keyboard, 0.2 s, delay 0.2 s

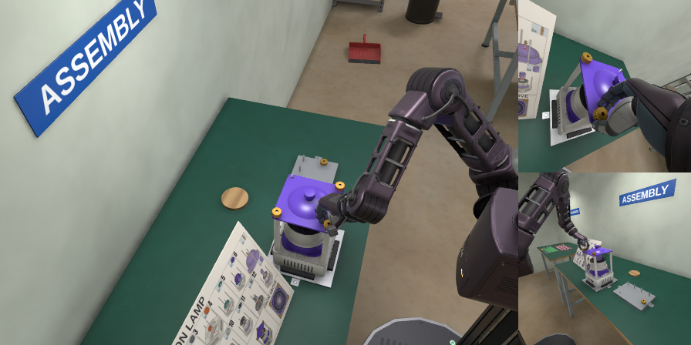R 137 867 606, 0 100 0, -47 0 88, 23, tips 12 20 104, 21 56 105, 5 56 105, -8 34 48, -18 33 43. Base. Camera 1124, -3 74 67, 100 3 0

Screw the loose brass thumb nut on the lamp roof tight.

> q24 z7 thumb 1 0 0 index -1 1 0 middle 0 1 0 ring 0 0 3 little 1 0 3
